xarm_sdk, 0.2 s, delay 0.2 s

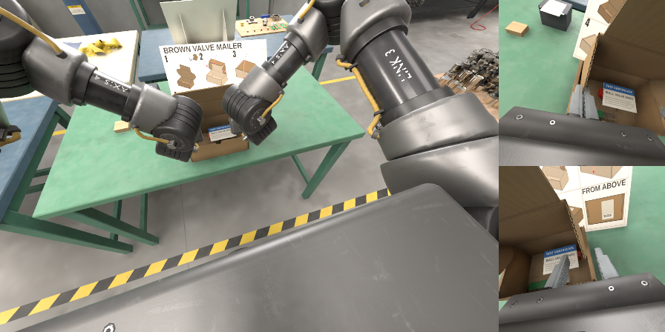R 578 -147 129, 80 -3 -60, -4 -100 -2, 48. L 582 55 130, 80 0 -61, 1 -100 2, 2. Base. Camera 117 -22 557, 52 -17 -83, -31 -95 0
right.set_servo_cartesian([577.7, -147.2, 129.5, -178.5, -52.9, -3.8])
right.set_gripper_position(371)
left.set_servo_cartesian([581.8, 54.9, 129.6, 177.9, -52.7, 2.4])
left.set_gripper_position(13)
base.move(0.0, 0.0, 0.0)

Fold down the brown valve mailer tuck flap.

right.set_servo_cartesian([570.1, -148.5, 137.9, -177.7, -52.8, -5.2])
left.set_servo_cartesian([581.8, 54.7, 129.1, 177.9, -52.9, 2.3])
left.set_gripper_position(0)
